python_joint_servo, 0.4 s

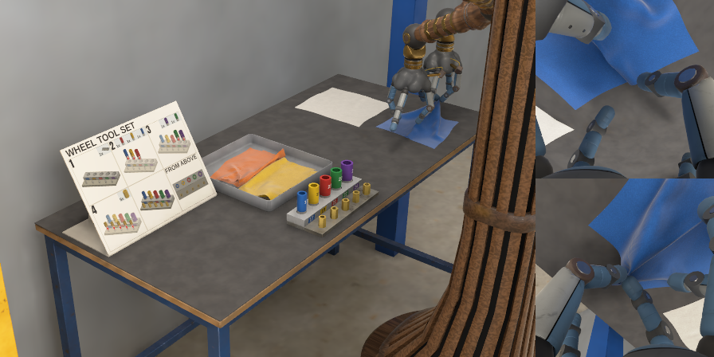R joints 95 73 -129 109 57 -62 18, 407 -527 79, 0 0 -100, 98 19 0, 0, tips 0 -9 175, 116 0 177, 0 8 173, -116 0 177. L joints -94 68 112 68 -76 -62 29, 416 -329 71, 0 1 -100, -99 -17 0, 49, tips 0 35 179, 145 0 158, 0 -34 179, -146 0 158. Torso joints 601. Base. Camera -778 1902 1166, 56 -69 -47, -78 -63 0
right.servo_j([1.650, 1.270, -2.253, 1.898, 0.997, -1.078, 0.316])
right.gripper.move(0.000)
right.move_thumb(0.000, -0.009, 0.175)
right.move_index(0.116, 0.000, 0.177)
right.move_middle(0.000, 0.008, 0.173)
right.move_ring(-0.116, 0.000, 0.177)
left.servo_j([-1.647, 1.189, 1.959, 1.179, -1.333, -1.088, 0.502])
left.gripper.move(0.049)
left.move_thumb(0.000, 0.035, 0.179)
left.move_index(0.145, 0.000, 0.158)
left.move_middle(0.000, -0.034, 0.179)
left.move_ring(-0.146, 0.000, 0.158)
torso.move(0.601)
base.move(0.000, 0.000, 0.000)

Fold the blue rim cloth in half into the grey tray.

right.servo_j([1.646, 1.266, -2.277, 1.857, 1.000, -1.038, 0.279])
right.move_thumb(0.000, 0.007, 0.164)
right.move_index(0.116, 0.000, 0.176)
right.move_middle(0.000, -0.014, 0.157)
left.servo_j([-1.609, 1.151, 1.948, 1.077, -1.339, -1.061, 0.558])
left.gripper.move(0.047)
left.move_thumb(0.000, 0.034, 0.178)
left.move_index(0.146, 0.000, 0.158)
